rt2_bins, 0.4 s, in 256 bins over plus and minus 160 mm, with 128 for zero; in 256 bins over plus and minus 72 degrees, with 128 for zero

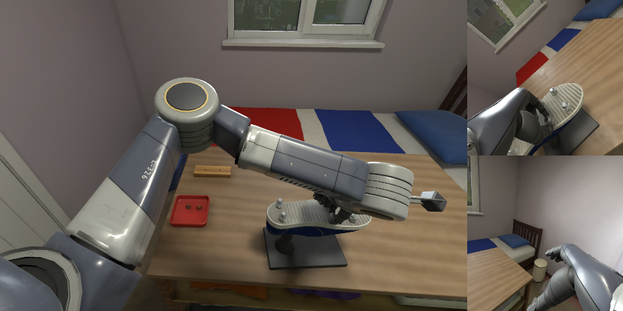R 302 -502 373, 61 8 -79, 60 -70 39, 96, tips 15 -12 123, 21 106 124, 4 106 125, -13 107 122, -28 104 102. L 495 -73 196, 0 0 -100, -97 -23 0, 4, tips 15 -33 124, 16 -60 125, 7 -44 70, -10 -41 62, -21 -40 56. Base. Head 22 39. Camera 112 30 637, 72 29 -63, 37 -93 0

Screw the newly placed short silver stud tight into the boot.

0 128 128 128 128 128 128 0 128 128 128 128 128 128 128 128 128 128 128 128 128 128 128 128 128 127 128 128 117 255 128 128 128 128 128 128 128 128 126 128 127 125 128 128 126 128 128 128 128 128
